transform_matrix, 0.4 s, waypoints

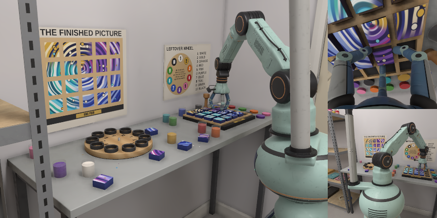R 388 -410 892, -1 0 -100, 53 -85 -1, 55, tips 0 -35 146, 31 18 146, -30 18 146. Base. Camera -167 1119 1297, 50 -83 -25, -85 -52 2
matrix: 0.847 0.531 -0.011 0.388 0.532 -0.847 0.004 -0.410 -0.007 -0.010 -1.000 0.892; gripper: 0.055; thumb: 0.000 -0.035 0.146; index: 0.031 0.018 0.146; middle: -0.030 0.018 0.146
base: 0.000 0.000 0.000

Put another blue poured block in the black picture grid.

matrix: 0.806 0.592 -0.015 0.387 0.592 -0.806 0.010 -0.399 -0.006 -0.017 -1.000 0.920; gripper: 0.062; thumb: 0.000 -0.039 0.146; index: 0.033 0.020 0.146; middle: -0.034 0.019 0.146
